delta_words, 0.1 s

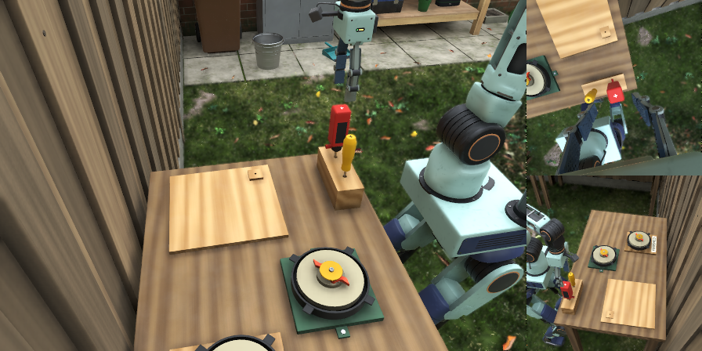R 193 448 864, 1 100 2, -15 -2 99, 78. Base. Camera 1603, -1 65 76, 100 1 0

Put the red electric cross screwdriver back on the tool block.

done
